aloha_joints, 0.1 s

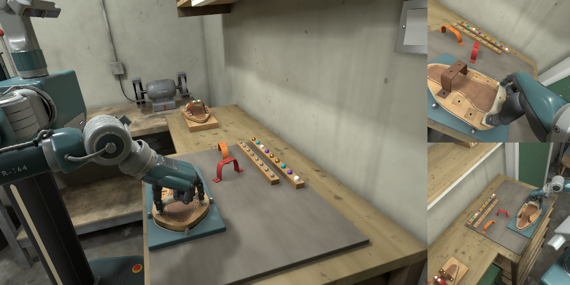R joints 92 90 -90 117 90 -53 17, 468 -310 68, -4 17 -98, 97 23 0, 54, tips 15 0 125, 15 93 126, 6 45 63, -10 43 56, -22 42 51. Torso joints 609. Base. Camera 559 -780 415, -1 91 -41, 100 -2 -8
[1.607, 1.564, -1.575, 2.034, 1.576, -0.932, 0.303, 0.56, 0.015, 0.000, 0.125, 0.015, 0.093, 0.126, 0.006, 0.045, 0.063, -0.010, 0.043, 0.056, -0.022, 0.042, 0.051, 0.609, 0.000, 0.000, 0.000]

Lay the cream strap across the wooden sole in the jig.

[1.599, 1.565, -1.580, 2.040, 1.566, -0.921, 0.309, 0.41, 0.015, 0.008, 0.126, 0.015, 0.085, 0.126, 0.006, 0.045, 0.063, -0.011, 0.042, 0.056, -0.021, 0.042, 0.051, 0.609, 0.000, 0.000, 0.000]
